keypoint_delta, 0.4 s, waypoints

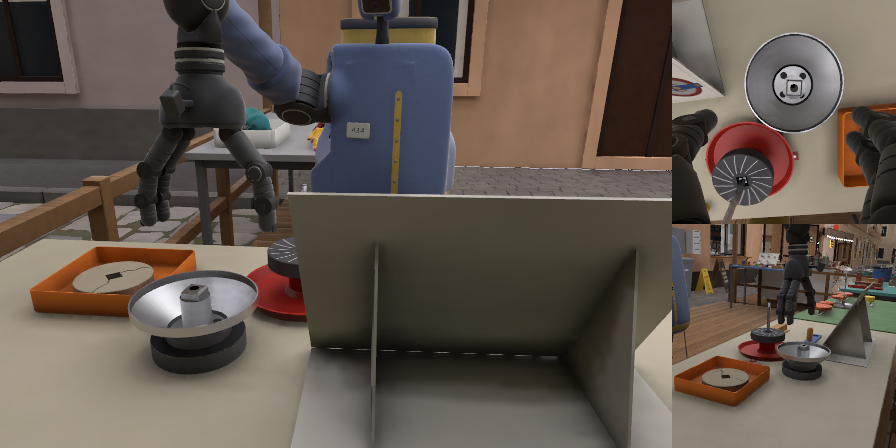R -169 198 621, 0 100 -10, -96 2 26, 142, tips 0 -83 177, 15 81 178, -15 81 178. Base. Camera 1185, 0 32 95, 100 0 0

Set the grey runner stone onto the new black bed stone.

R478525461501504506502498539t500500500i500499501m500500500 B500500500
